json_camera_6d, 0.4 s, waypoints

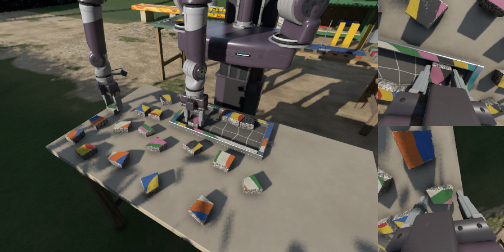R -357 -100 877, 1 76 65, -81 -37 45, 75. L 22 -25 770, 1 76 64, -90 -27 33, 53. Base. Camera 1322, -1 -76 -64
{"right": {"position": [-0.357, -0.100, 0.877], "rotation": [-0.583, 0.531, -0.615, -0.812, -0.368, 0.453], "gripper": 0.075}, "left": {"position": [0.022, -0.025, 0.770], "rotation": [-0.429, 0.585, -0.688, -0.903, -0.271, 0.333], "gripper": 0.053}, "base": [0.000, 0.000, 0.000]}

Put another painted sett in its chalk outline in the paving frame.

{"right": {"position": [-0.357, -0.100, 0.878], "rotation": [-0.591, 0.525, -0.612, -0.807, -0.374, 0.457], "gripper": 0.075}, "left": {"position": [0.023, -0.023, 0.771], "rotation": [-0.429, 0.586, -0.687, -0.903, -0.272, 0.332], "gripper": 0.039}, "base": [0.000, 0.000, 0.000]}
